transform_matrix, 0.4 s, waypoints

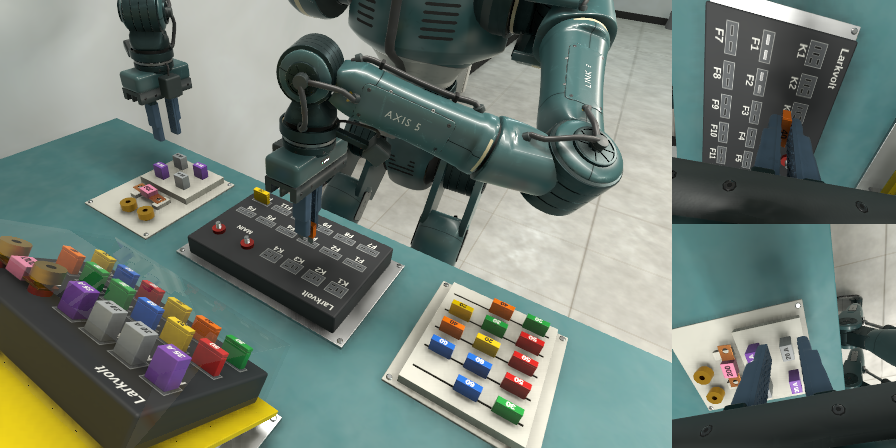R 349 -351 888, 0 0 -100, -100 0 0, 28. L 441 43 908, 0 0 -100, 100 0 0, 8. Base. Camera 815 303 1265, -68 -39 -61, -54 84 7
right matrix: -0.001 -1.000 -0.003 0.349 -1.000 0.001 -0.004 -0.351 0.004 0.003 -1.000 0.888; gripper: 0.028
left matrix: 0.001 1.000 0.000 0.441 1.000 -0.001 -0.001 0.043 -0.001 0.000 -1.000 0.908; gripper: 0.008
base: 0.000 0.000 0.000

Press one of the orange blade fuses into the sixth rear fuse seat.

left matrix: 0.000 1.000 0.003 0.413 1.000 0.000 -0.004 -0.075 -0.004 0.003 -1.000 0.905; gripper: 0.000
